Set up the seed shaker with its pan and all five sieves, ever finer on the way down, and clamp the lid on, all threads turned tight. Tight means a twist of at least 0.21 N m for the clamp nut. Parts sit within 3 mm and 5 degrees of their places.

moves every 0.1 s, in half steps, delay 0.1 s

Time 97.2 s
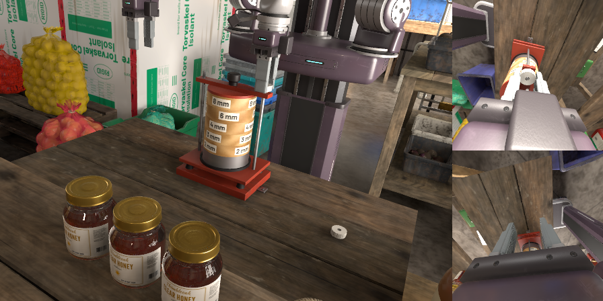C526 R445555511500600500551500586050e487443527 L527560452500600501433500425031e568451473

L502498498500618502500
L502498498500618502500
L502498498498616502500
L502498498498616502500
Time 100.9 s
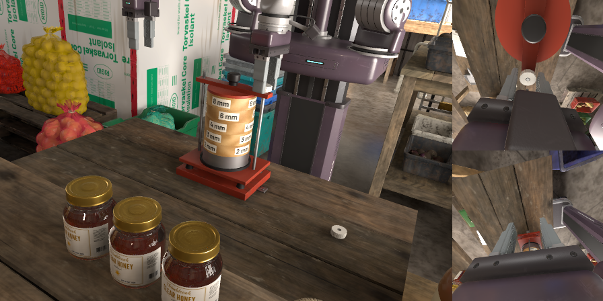C526 R445555511500600500551500586050e487443527 L527560452499600500540500592041e567450472

L502500502502384500500
L504500500500384498500
L504498500500384498500
L502498500500384500500
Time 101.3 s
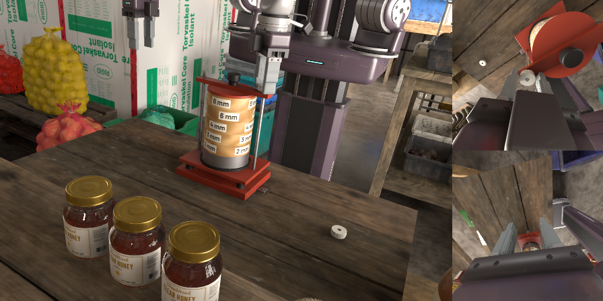C526 R445555511500600500551500586050e487443527 L527560452500600500454500589041e567450472

L502498502500384500500
L502498502500384500500
L502500500500384500500
L504500500500384500500
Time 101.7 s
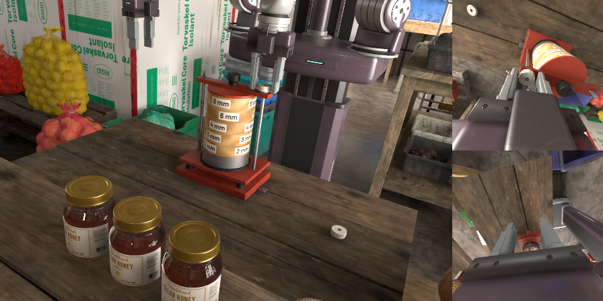C526 R445555511500600500551500586050e487443527 L527560452500600500405500530041e567450472

L504498500500384500500
L502498502500382500500
L502498502500384500500
L502498500500384500500
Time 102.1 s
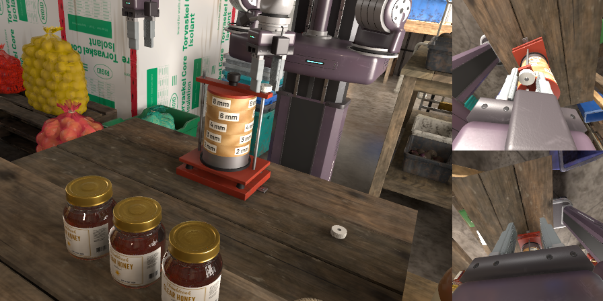C526 R445555511500600500551500586050e487443527 L527560452500600501424500436041e567450472

L504500500500386500500
L504500500500384498500
L502498502500394498460
L502498502500434500500
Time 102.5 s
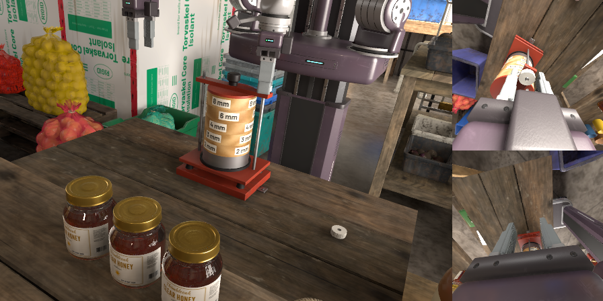C526 R445555511500600500551500586050e487443527 L527560452500600501500501400041e567450472

L502498500498476502500
hold
L502498500500500500500
hold
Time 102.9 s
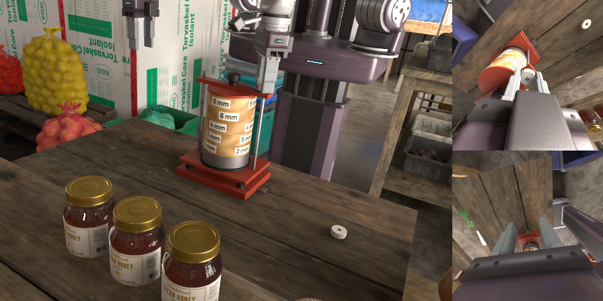C526 R445555511500600500551500586050e487443527 L527560452500600501520501402030e567450472

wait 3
L502498500500550500500
L502498500500598500500
L502498500500614502500
L502498500500616502500
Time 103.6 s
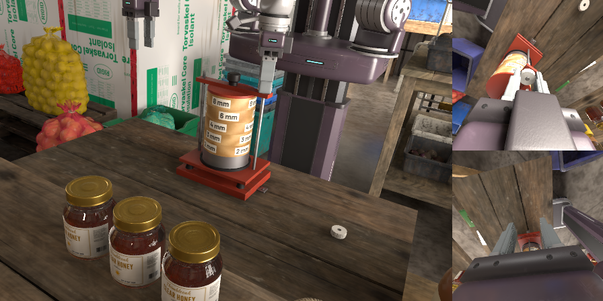C526 R445555511500600500551500586050e487443527 L527560452500600501472501404030e567450472

L502498500500616502500
L502498498500616502500
L502498498500616502500
L502498498500616502500
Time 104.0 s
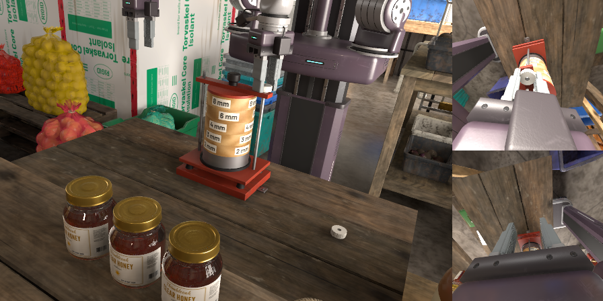C526 R445555511500600500551500586050e487443527 L527560452500600501408500462030e566450472

L502498498500614502500
L502498498500616502500
L500498498500618502500
L500498498500618502500
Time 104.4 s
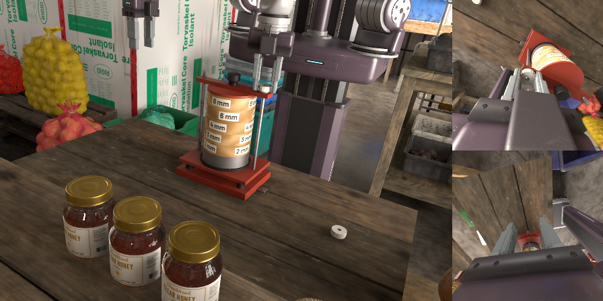C526 R445555511500600500551500586050e487443527 L527560452501600501407500537030e566450472

L500498498500618504500
L500498498500616504500
L500498498500614502500
L500498500500614500500
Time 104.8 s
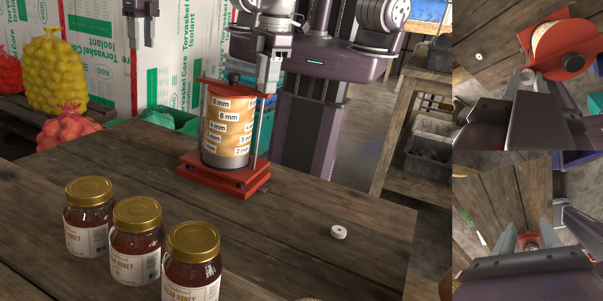C526 R445555511500600500551500586050e487443527 L527560452500600500472500596030e567450472

L500498500500618500500
L500498500502616502500
L500498500502616502500
L500498500500616500500
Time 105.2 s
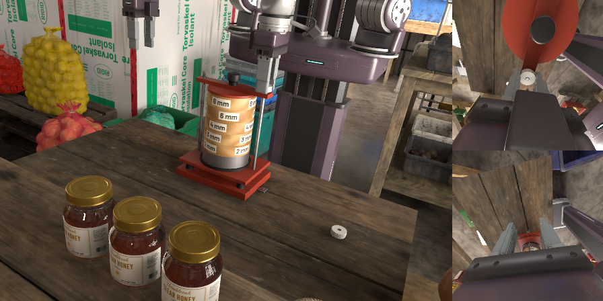C526 R445555511500600500551500586050e487443527 L527560452499600501565500576030e567450472

L500498500500616500500
L500498500500614502500
L500498500500616502500
L500498500500618502500
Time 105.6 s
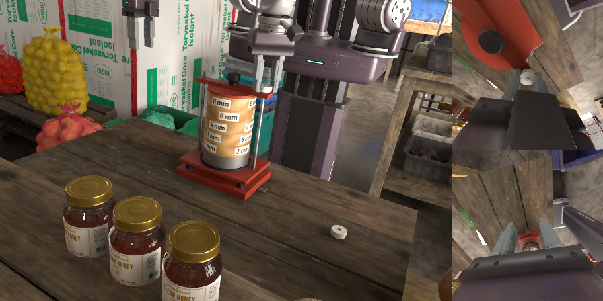C526 R445555511500600500551500586050e487443527 L527561452500600501600500497030e566450472

L502498500500614502500
L502498500500606502511
L502498500500566502500
L502498500500524502500
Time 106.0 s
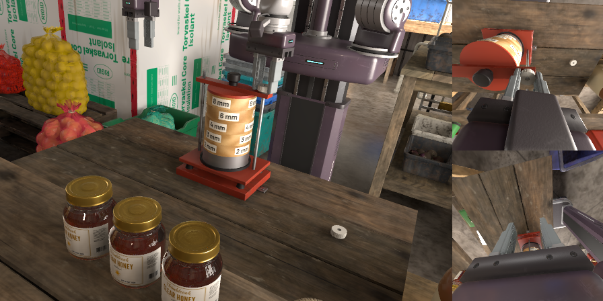C526 R445555511500600500551500586050e487443527 L527561452500600500567500426041e566450472

hold
hold
L502500502
hold
hold
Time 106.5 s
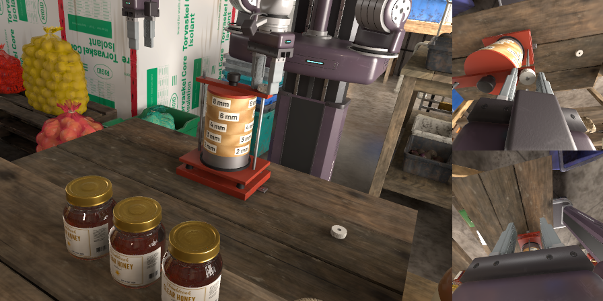C526 R445555511500600500551500586050e487443527 L527561452500600500563500422041e566450472

hold
L506476500500494500515
L510454495500482500500
L525450480500458500500
L544458463502432500500
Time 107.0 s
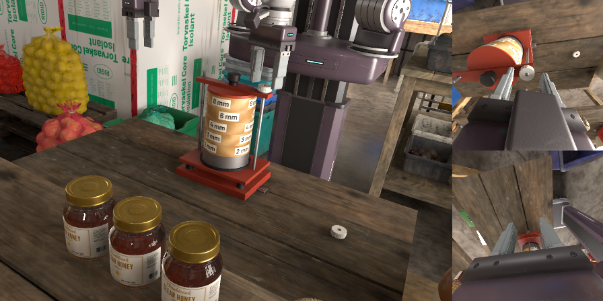C526 R445555511501600500551500586050e487443527 L527556451500600500568500427056e569447473

L561474448500412500500
L570496437500402498500
L570524435500398498500
L564546440500396496500
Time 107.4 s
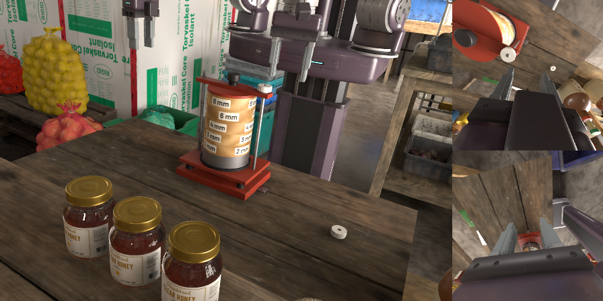C526 R445555511500600500551500586050e487443527 L541551439499600501599501490056e578445469

L555564446500398496500
L547574451498398498500
L541580455498398498500
L541584459498396498500
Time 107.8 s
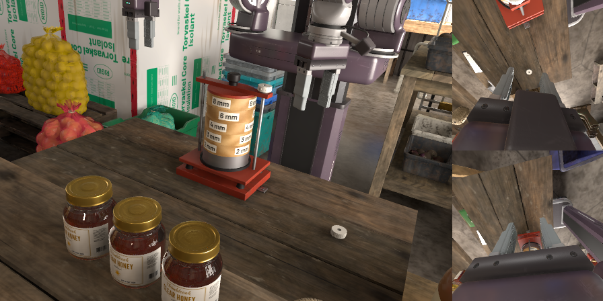C526 R445555511500600500551500586050e487443527 L552565427499600501577500563056e576453456

L538586462498396498500
L536586464498396498500
L536586464498398498500
L536590464498396498500
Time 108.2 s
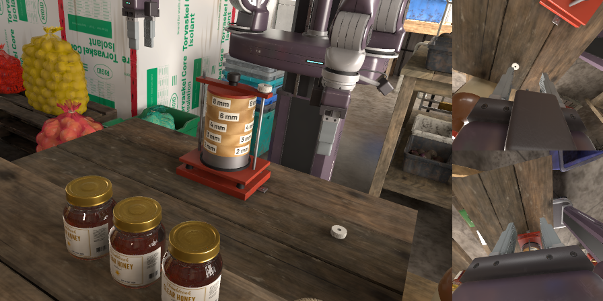C526 R445555511500600500551500586050e487443527 L559584418500600501509499600056e575466442

L536590466498396498500
L538586465498398498500
L536578470498406500500
L532570474498418500500
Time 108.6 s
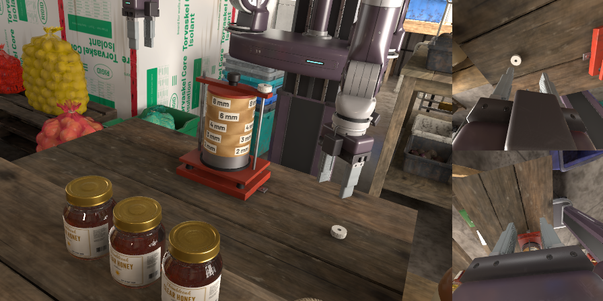C526 R445555511500600500551500586050e487443527 L567604410500600501437499577056e577483430

L525556480498448498500
L517544489498476500500
L510524497498492500500
L504508502
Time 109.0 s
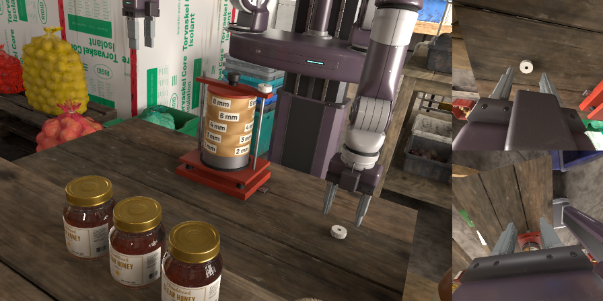C526 R445555511500600500551500586050e487443527 L572615406500600501415499552056e579491425

hold
hold
hold
hold
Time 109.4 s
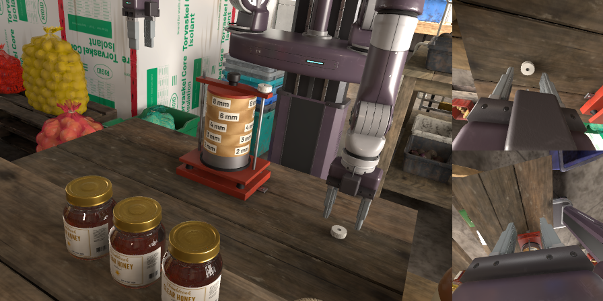C526 R445555511500600500551500586050e487443527 L572616406500600500414500552056e579492426

L500498500
hold
L500498502
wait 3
L500516500
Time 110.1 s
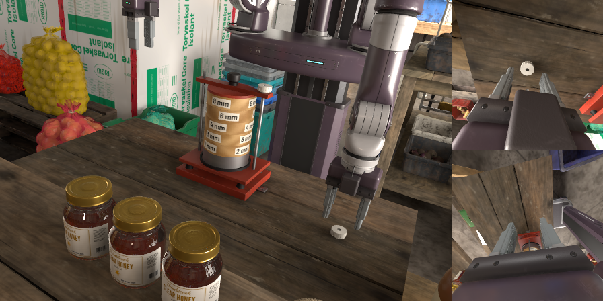C526 R445555511500600500551500586050e487443527 L571615406500600500415500552056e578492426

L500532498
L502536500
L502530500
L502518502
